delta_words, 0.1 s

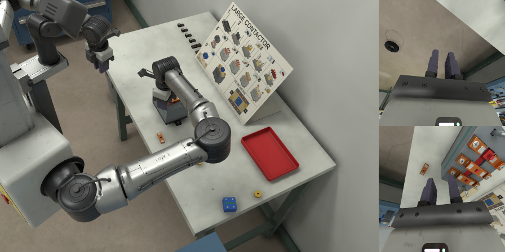R 5 1057 870, 1 100 0, 38 -1 93, 27. L -235 1013 990, 0 100 0, 74 0 -67, 18. Base. Camera 1188, 7 81 59, 100 -9 0

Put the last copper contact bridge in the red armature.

R left 4 down 5 near 23 cw 17 L right 0 B500500500
